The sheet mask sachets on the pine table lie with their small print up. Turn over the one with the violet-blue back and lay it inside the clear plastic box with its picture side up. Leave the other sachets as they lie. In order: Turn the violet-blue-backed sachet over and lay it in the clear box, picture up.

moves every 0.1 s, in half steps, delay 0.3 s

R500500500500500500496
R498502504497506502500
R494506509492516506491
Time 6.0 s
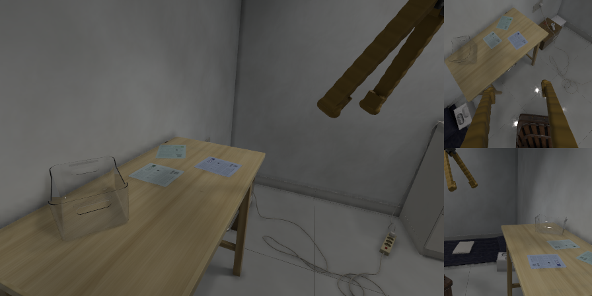C520 R561517359473592530582506557140

R487512520484532513500
R480520532477550520487
R474526541470564524500
R472526545464572526495
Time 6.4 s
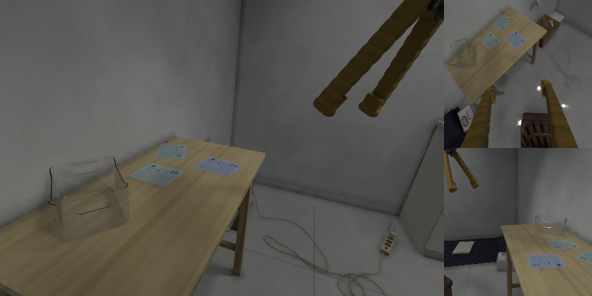C520 R560518361472592527588513546133

R470526546464574526500
R471526548464574526495
R471526548464572526500
R471526548463572524495
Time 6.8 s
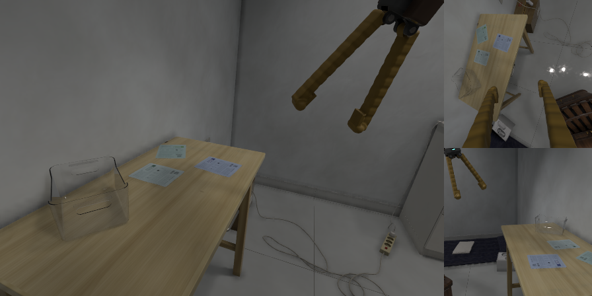C520 R554524370468593520593535492121

R471526548463572524500
R473524549463572524495
R473524549462572523500
R471524548460570524495
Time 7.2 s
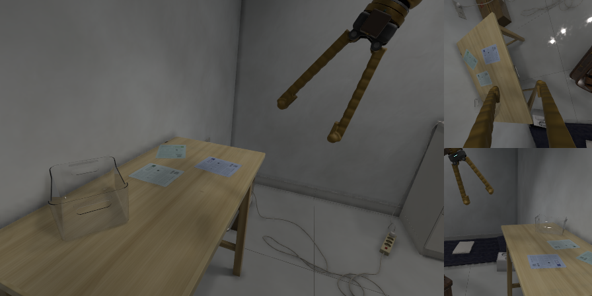C520 R548529380460591514566539436112

R470524549460570524500
R471522550460570524495
R473524549459568522500
R473524549458566523495
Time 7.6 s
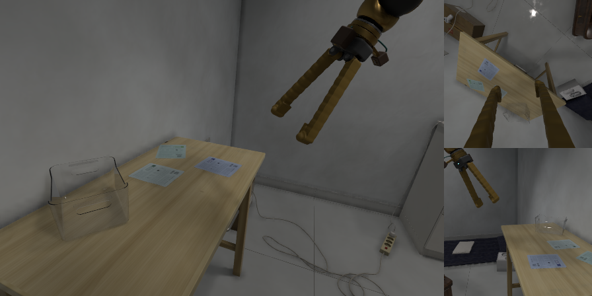C520 R542535391451587511517521404103

R471524550458566523500
R471524550457566521495
R473522549455566523500
R473522549456564524495
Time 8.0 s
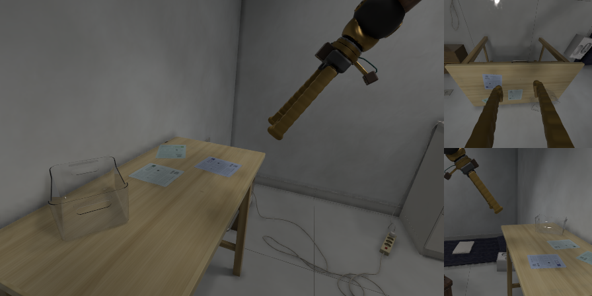C520 R536540402443582510467489406094

R471524550456564524500
R470524549455562523494
R471526548453562524500
R471524548453562524494
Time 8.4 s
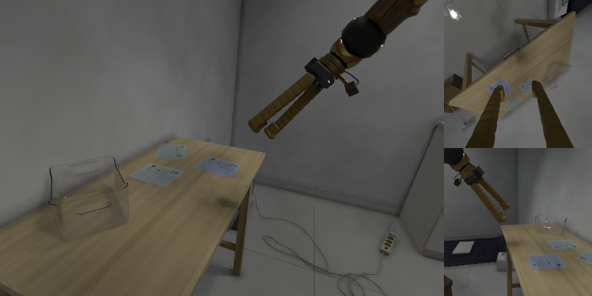C520 R529545412436576513434454441084

R473526549452560525500
R471526548453558526495
R471528548453558526500
R470528546452558525495
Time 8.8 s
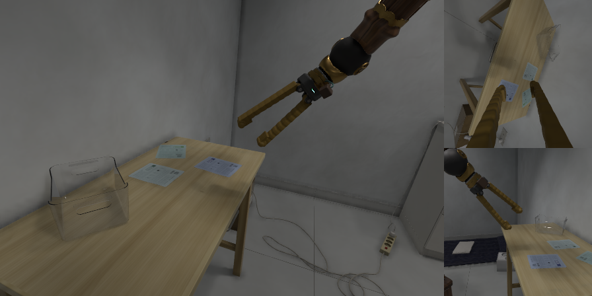C520 R523552424430569517430429502073

R470528546453556526500
R469528544453556526495
R471532543451554527500
R470532541451554527495
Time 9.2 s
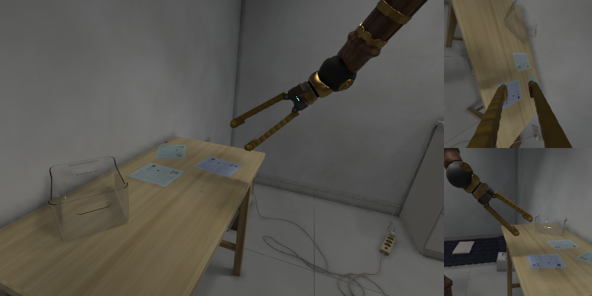C520 R517557433427564523451427548065

R472536540452554529500
R470536539452552529500
R472540538452552529500
R470540534452552529500
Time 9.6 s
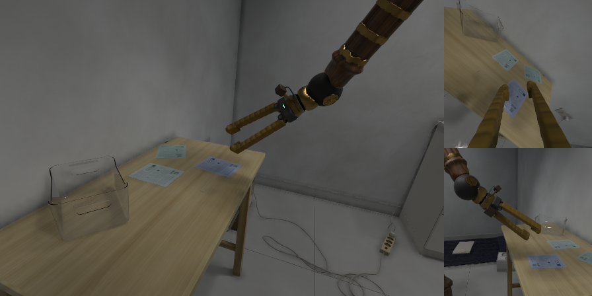C520 R511564442425559530491447584056

R473540528455546527500
R477536520463538524500
R484526513473530518500
R490518507482520512500
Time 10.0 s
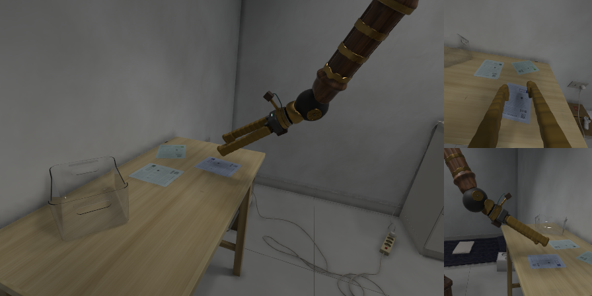C520 R505573449425555536532482593056

R495510503490510507500
hold
hold
R500498500
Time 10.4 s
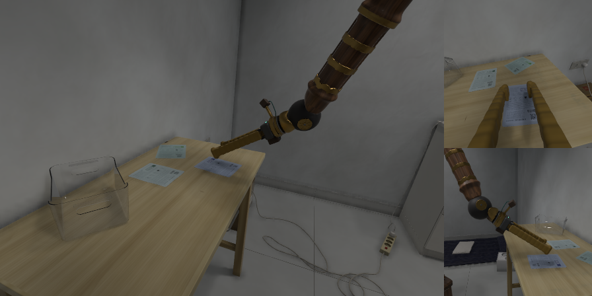C520 R502578451426554540547500588056

hold
R497502502
R490520507
R483538511500502500500
R480548513
R482546509
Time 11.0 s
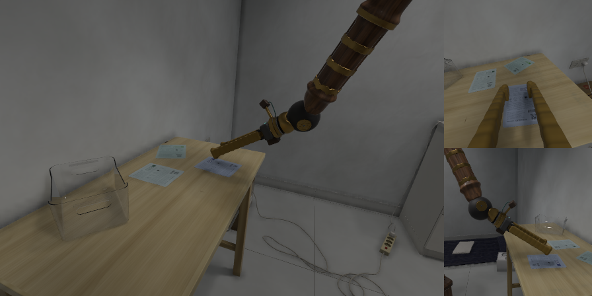C520 R501579452426554540547500588056

R489538505
R497528499
R509512496500496500500
R524506489499492498500
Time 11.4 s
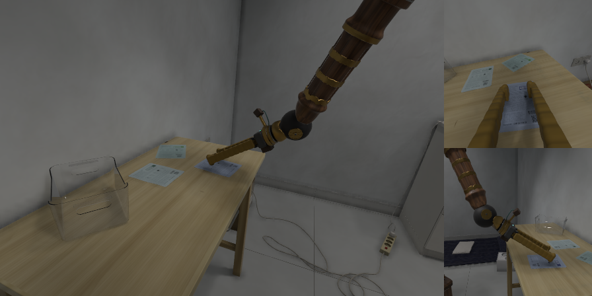C520 R498589454426554540548500588056

R546506479499488498500
R562506471499482498500
R573506466498478497500
R577506464497476495500
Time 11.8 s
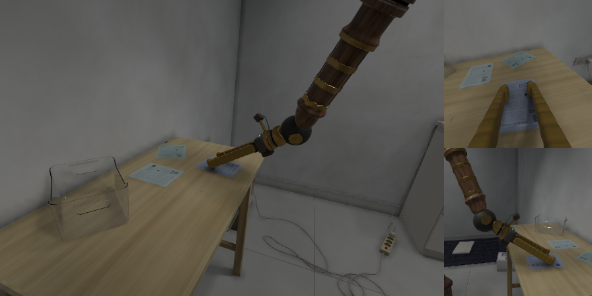C520 R502590452424554537544499590056

R578506463497476495500
R573506466498478497500
R557506474498482497500
R538502482499488498500
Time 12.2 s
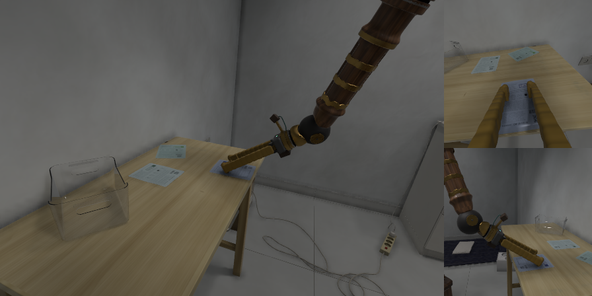C520 R515590446421556526531500595056

R522490490501490497500
R513474494508490497500
R526462495524482496500
R544462490539472494500
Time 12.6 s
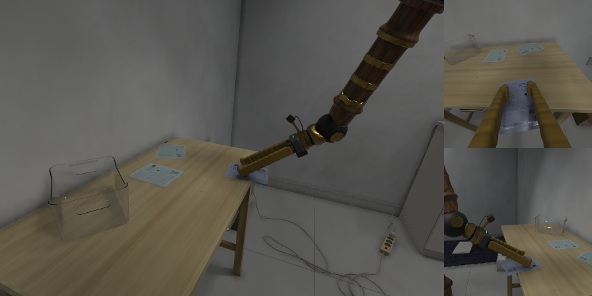C520 R526590441419556518521499598056

R560470489554464491500
R566476488563458490500
R571488484566456490500
R571498484566456490500
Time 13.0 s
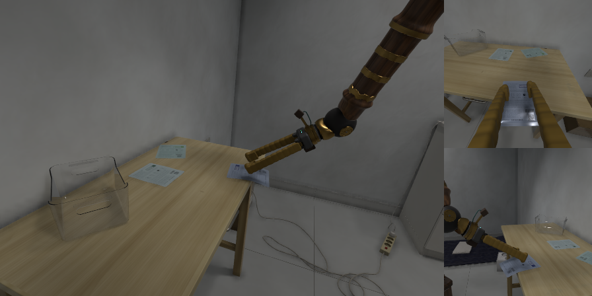C520 R532583439419556517505478597056

R568506486564456491500
R554518488563458490500
R547528491563460490500
R532538493558464490500
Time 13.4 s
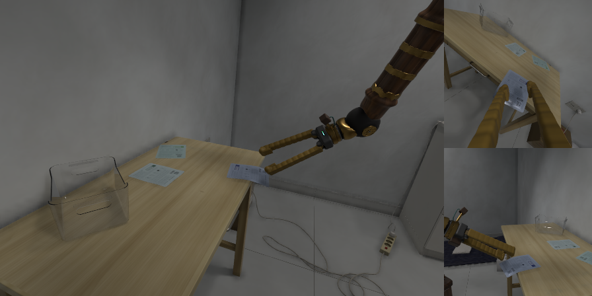C520 R547581436417553518475436572056

R517548496552468492500
R502546499539476494500
R494538502524486496500
R492522503511494498500
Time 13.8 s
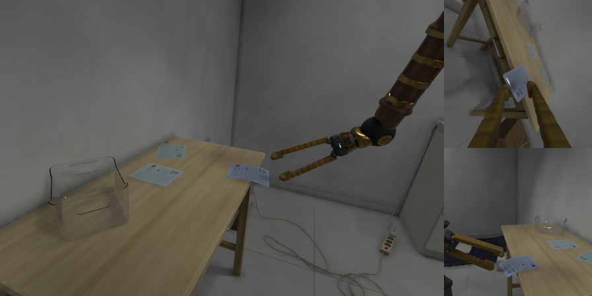C520 R556589434416551518454414523056

R496508501
hold
R499500498500500500500
hold
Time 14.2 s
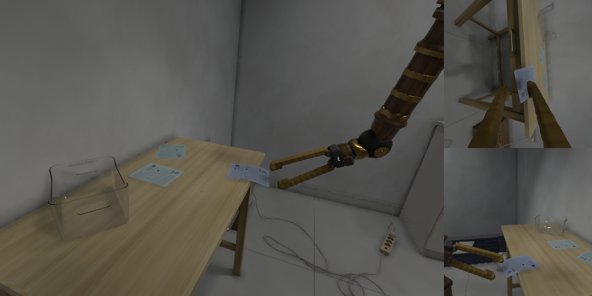C520 R555594435415550518451413510056

hold
R478506507500498500500
R449516514500496500500
R435516514500496500500
R441504512500498500460
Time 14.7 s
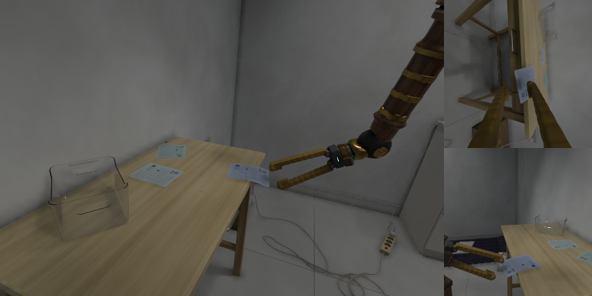C520 R553595435415550517451413510056

R461494509500500500460
R483488504500502500460
R496484501
R499482498501500502460
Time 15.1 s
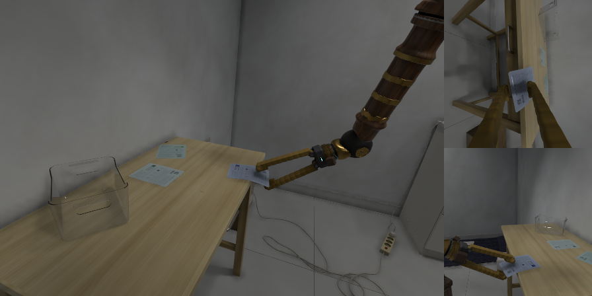C520 R541596438415550515451414509054

R500486500501500502460
R500492500500500500465
R500498500
hold
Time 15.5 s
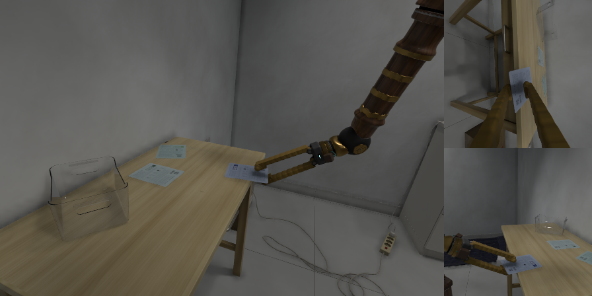C520 R541593438415550516451413509022

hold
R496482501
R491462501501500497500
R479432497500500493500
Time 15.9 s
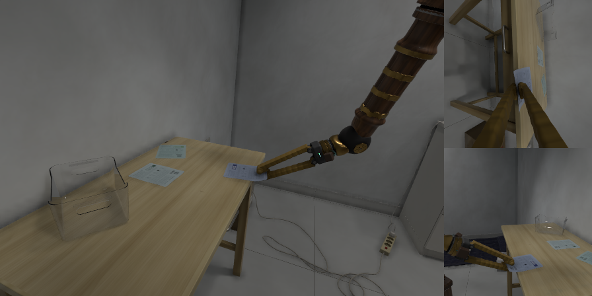C520 R541593438415550516451413509001

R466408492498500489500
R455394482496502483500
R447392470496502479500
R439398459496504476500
